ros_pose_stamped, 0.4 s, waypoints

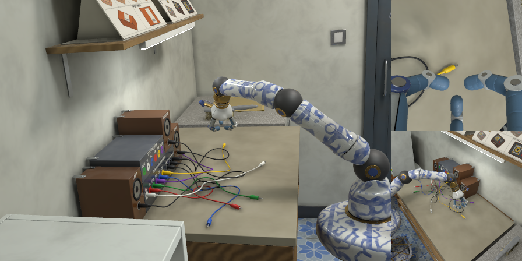R 660 -291 101, 22 -51 -84, -64 -72 27, 24, tips 0 -20 133, 18 10 133, -18 10 133. Base. Camera 76 1474 687, 35 -89 -30, -93 -34 -8
pose: {position: {x: 0.6602, y: -0.2914, z: 0.1013}, orientation: {x: 0.907, y: -0.307, z: 0.191, w: 0.214}}
gripper: {position: 0.0244}
thumb: {thumb_x: 0.0000, thumb_y: -0.0201, thumb_z: 0.1328}
index: {index_x: 0.0177, index_y: 0.0099, index_z: 0.1328}
middle: {middle_x: -0.0176, middle_y: 0.0101, middle_z: 0.1326}
base: {forward: 0.0000, left: 0.0000, turn_left: 0.000}

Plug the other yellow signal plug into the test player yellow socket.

pose: {position: {x: 0.6576, y: -0.2918, z: 0.0579}, orientation: {x: 0.907, y: -0.307, z: 0.191, w: 0.214}}
gripper: {position: 0.0248}
thumb: {thumb_x: 0.0000, thumb_y: -0.0199, thumb_z: 0.1327}
index: {index_x: 0.0177, index_y: 0.0098, index_z: 0.1333}
middle: {middle_x: -0.0178, middle_y: 0.0100, middle_z: 0.1320}
